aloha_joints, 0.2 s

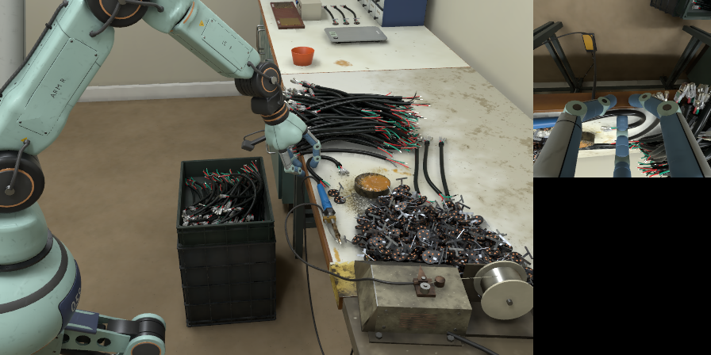R joints -24 21 102 -25 23 -18, 544 214 765, 41 8 -91, 42 87 27, 25, tips 0 -18 147, 17 10 147, -20 12 148. Torso joints 76. Camera 380 -865 1411, 6 85 -53, 100 -8 -1
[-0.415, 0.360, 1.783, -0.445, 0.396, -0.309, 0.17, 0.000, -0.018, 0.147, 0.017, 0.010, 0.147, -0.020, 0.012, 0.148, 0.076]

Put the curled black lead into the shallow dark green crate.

[-0.418, 0.356, 1.790, -0.447, 0.397, -0.304, 0.08, 0.000, -0.013, 0.147, 0.013, 0.007, 0.147, -0.013, 0.008, 0.147, 0.076]
